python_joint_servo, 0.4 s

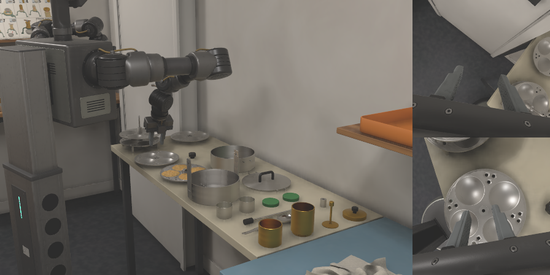R joints 91 22 -114 128 -49 -26 -61, 401 -61 887, 15 37 -92, 92 -38 0, 36. L joints 112 58 -98 117 -84 -8 -24, 539 394 1078, 42 6 -91, 14 -99 0, 60. Torso joints 752. Base. Camera -838 -1536 1455, 69 67 -28, 69 -72 -1
right.servo_j([1.591, 0.382, -1.991, 2.234, -0.864, -0.454, -1.064])
right.gripper.move(0.036)
left.servo_j([1.947, 1.012, -1.713, 2.039, -1.464, -0.142, -0.417])
left.gripper.move(0.060)
torso.move(0.752)
base.move(0.000, 0.000, 0.000)

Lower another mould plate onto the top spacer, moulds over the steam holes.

right.servo_j([1.497, 0.371, -2.007, 2.160, -0.824, -0.503, -1.155])
